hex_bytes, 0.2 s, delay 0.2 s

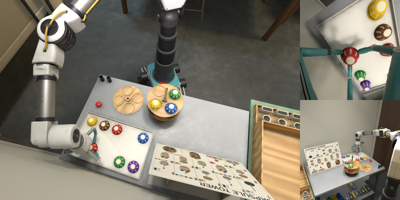R -289 843 121, -1 100 0, 97 1 26, 49, tips 0 -29 168, 27 16 170, -27 15 170. Base. Camera 879, -1 91 41, 100 1 0

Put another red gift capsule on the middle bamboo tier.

90C9F67577F97F56A5CE78007FB8137F380180080D802800800800800
